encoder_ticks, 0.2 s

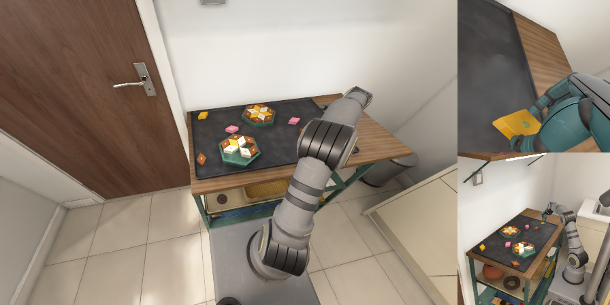R joints 27 28 -27 79 18 39 -9, 453 -401 65, 0 0 -100, 67 -75 0, 18, tips 13 17 105, 13 59 105, 5 36 57. Torso joints 381. Base. Camera 15 143 528, 62 -12 -77, -19 -98 0
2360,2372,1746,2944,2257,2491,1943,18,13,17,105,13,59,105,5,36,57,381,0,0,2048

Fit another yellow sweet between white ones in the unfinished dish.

2194,2250,1717,3102,2146,2445,2054,3,14,23,104,14,53,105,5,37,55,381,0,0,2048
